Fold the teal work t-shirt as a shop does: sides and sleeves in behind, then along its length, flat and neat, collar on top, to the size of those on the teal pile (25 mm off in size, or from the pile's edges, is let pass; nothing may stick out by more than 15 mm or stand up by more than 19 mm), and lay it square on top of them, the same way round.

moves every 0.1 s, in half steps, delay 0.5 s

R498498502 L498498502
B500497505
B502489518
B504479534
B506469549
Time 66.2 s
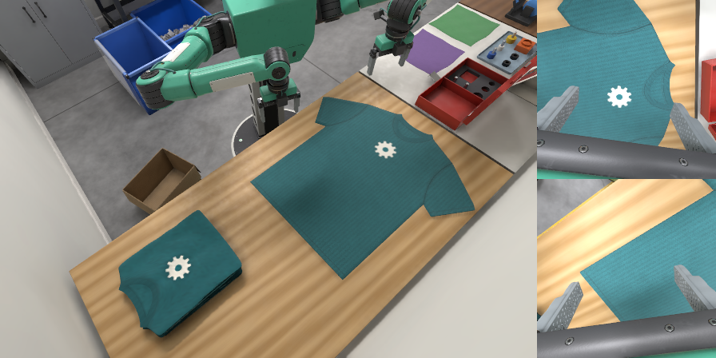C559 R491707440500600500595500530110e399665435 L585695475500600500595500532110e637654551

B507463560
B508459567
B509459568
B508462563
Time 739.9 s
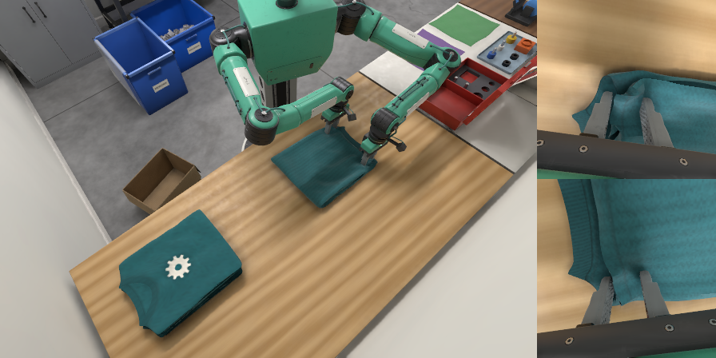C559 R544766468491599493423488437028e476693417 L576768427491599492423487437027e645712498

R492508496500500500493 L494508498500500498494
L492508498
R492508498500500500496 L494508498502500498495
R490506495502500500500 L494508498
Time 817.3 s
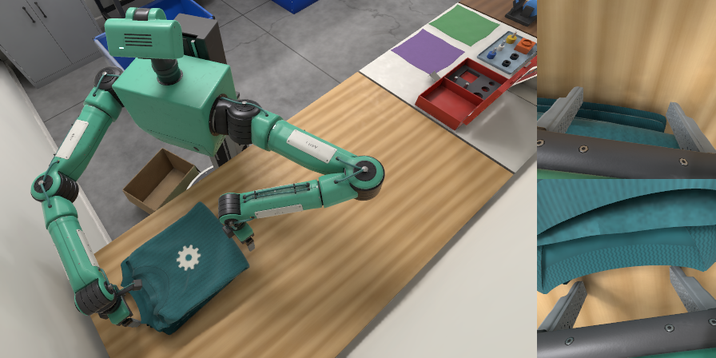C559 R364766293500600501563501423100e316703372 L455755347500600500563500422100e545685361

L494512502
hold
L498500502
hold
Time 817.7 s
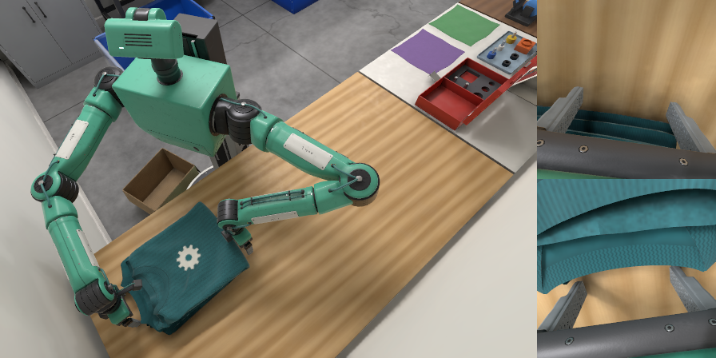C559 R364766293500600501563501423100e316703372 L453763347500600500563500422100e542686357

L500498502
hold
hold
L498498502
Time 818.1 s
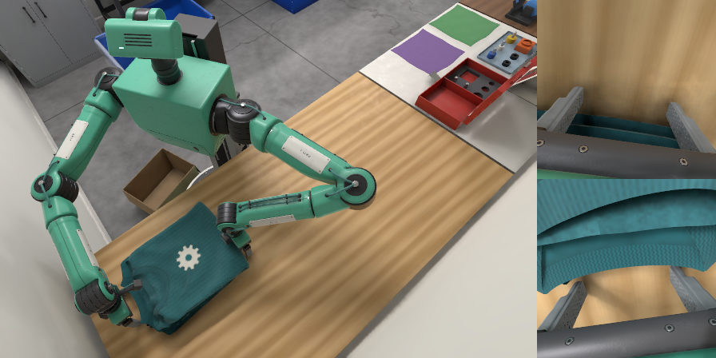C559 R364766293500600501563501423100e316703372 L452767347500600500563500422100e541687355

L496498500
L496498500
L494498498
L492498498
L492498498
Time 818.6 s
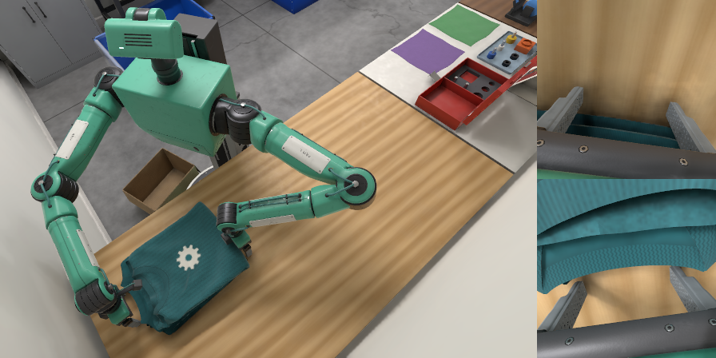C559 R364766293500600501563501423100e316703372 L452767346500600500563500422100e541687355

L492498498
L492498498
L492498498
L492498496
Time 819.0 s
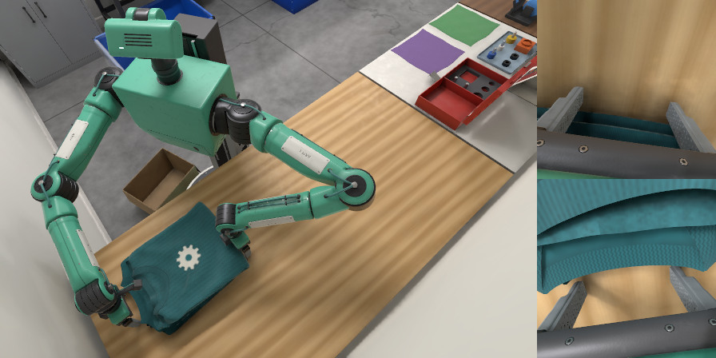C559 R364766293500600501563501423100e316703372 L451767346500600500563500422100e540687354

L490498495
L488498493e489490487
L488498493
L488498491
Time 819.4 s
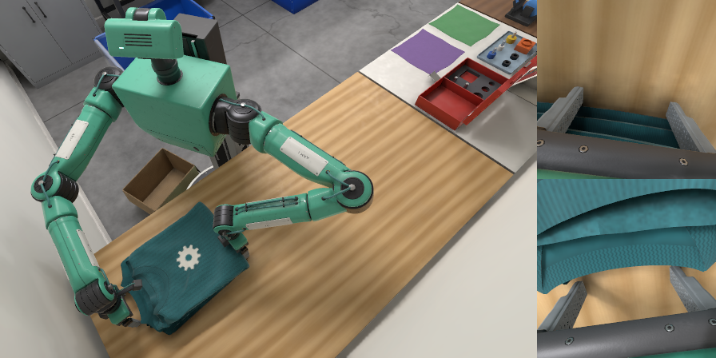C559 R364766293500600501563501423100e316703372 L450767345500600500563500422100e538687352

R500498502500500500500 L500498502500500500500
hold
hold
hold
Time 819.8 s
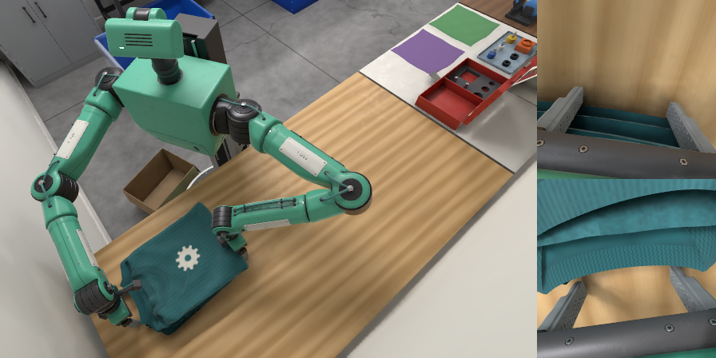C559 R363766293500600501563501422100e316703372 L449767344501600501563500422100e537686351

R500498504
hold
L500498502498500500500
R496496502 L506496504498500502500
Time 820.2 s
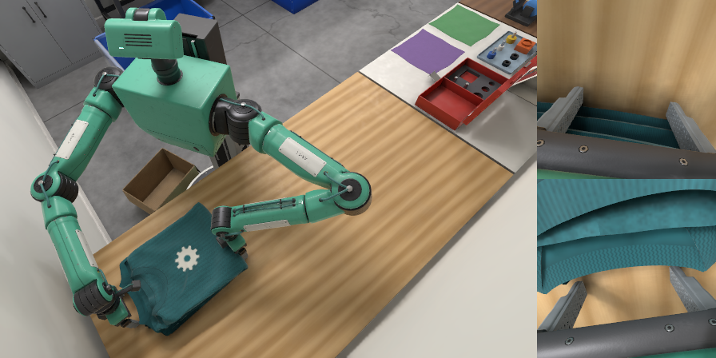C559 R363766293500600501563501422100e316703372 L449767344501600501563500422100e537685350

R490492497498500500500 L516492507498500502500
R488484495 L522482505
R490474497498502500500 L518472501498502500500
R492458502498504500500 L512456497498504500500
R492444504500504500500 L510438493500506500500
R494432504500506500500 L508424492500506500500
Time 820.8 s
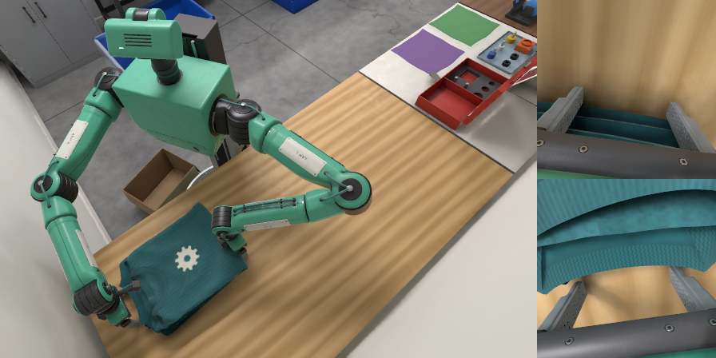C559 R363766292500600501563501422100e316703372 L449767344500600500563500422100e538686351

R496426504500506500500 L508416494500506500500
R496430506500506500500 L508420496500506500500
R496436506500506500500 L506430494500506498500
R498448506500510500500 L504446492500510498500
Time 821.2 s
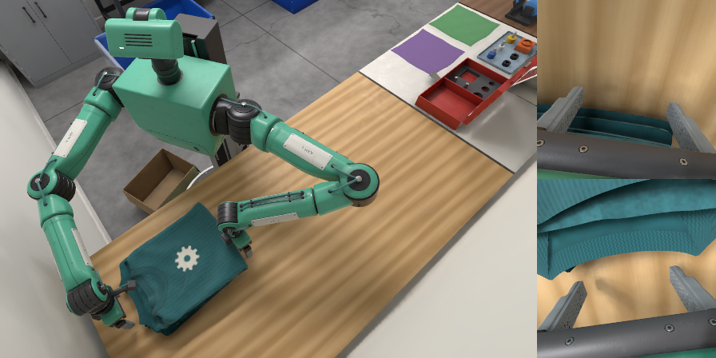C559 R361761291500600500562500421100e314700372 L453761344499600499562499421100e543685357

R498464508500516500485 L503462490500516500485
R495474510500524500500 L499472486500522500500
R497476514500528500500 L491476479500528500500e487482485
R497478520500530498500 L480478471500530500500
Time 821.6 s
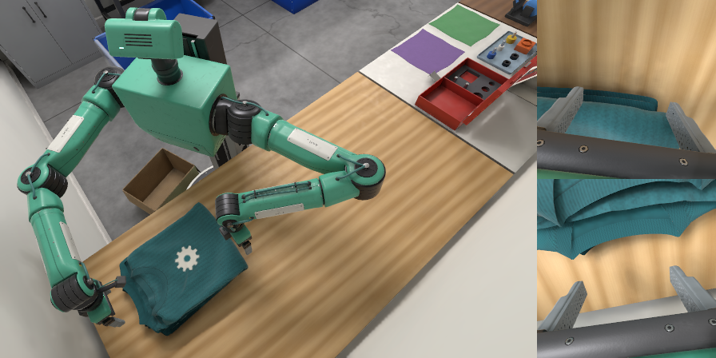C559 R360746292500600500558500419100e313692372 L455744342499600499558500419100e546683362

R497480524500530498500 L472480466500530500500
R496482526500530500500 L466480460500530498500
R498482528500528500500 L465482456498528500500
R498484530500528500500 L459484454498528500500
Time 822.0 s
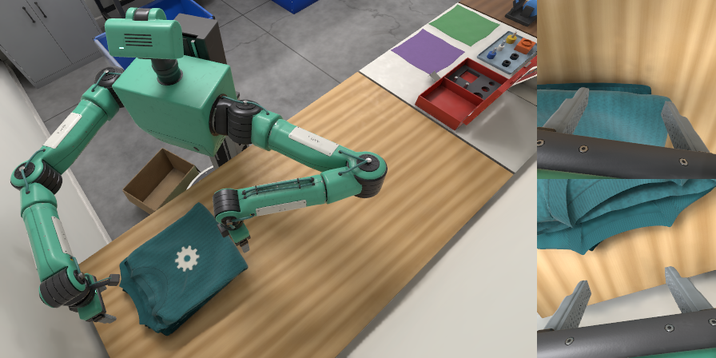C559 R360738293500600500548500412085e311688373 L456735339499600499549500413085e546682362

R500486532500530500500 L455486451500530500500
R498488532500530500500 L451488451500530500500e451476455
R498490530500530498500 L451488449498530500500
R498492530500530498500 L451490451498530500500
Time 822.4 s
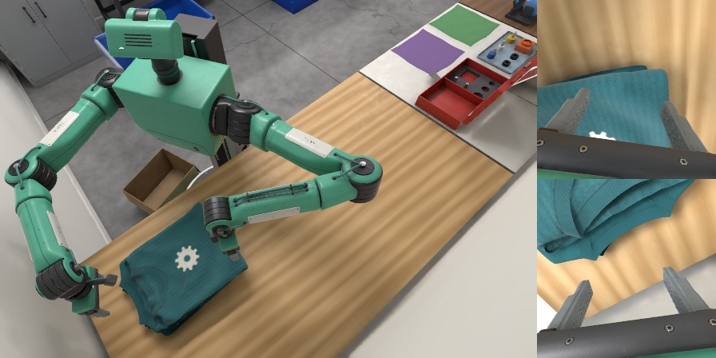C559 R359734297500600500528500404085e307686374 L451731331499600500527500404085e540677356

R498494528500530500500 L451492455500530500500
R498494526502528498500 L452496457500528500500
R498496526502528494495 L456498461502528498495
R498500526504528492500 L456500463504528494500e438488464
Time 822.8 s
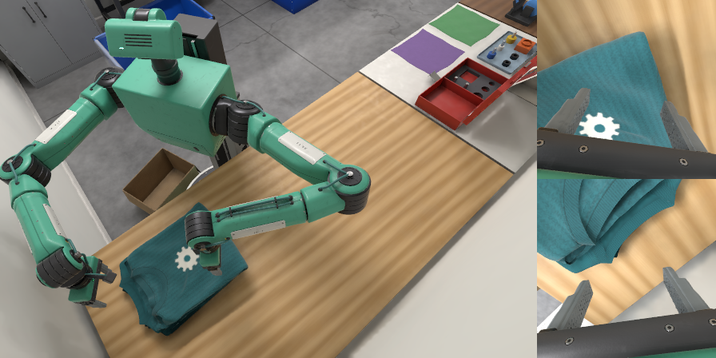C559 R359731303499600500506500400085e303685377 L441729320499600500506500400085e531673346

R501502524505526490500 L456500463504526492500e432486464
R499502522507526488500 L454502461504526492500
R501502522507526486500 L454506463504526492500
R501506522507526486500 L454510461505526490500
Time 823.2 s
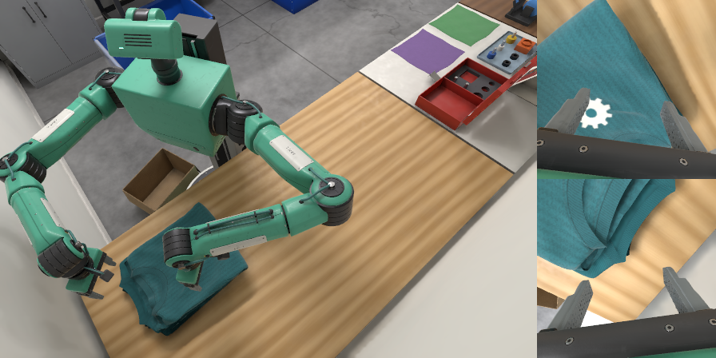C559 R359730308500600500484500401085e299685379 L431727310499600501483500401085e520670338

R499508524505526488500 L454510461505526490500
R499508522505526488500 L452510461504528492500
R501510522507526488500 L452512461506528492500e417504477
R501512522507526488500 L450516459506526492500e413504481
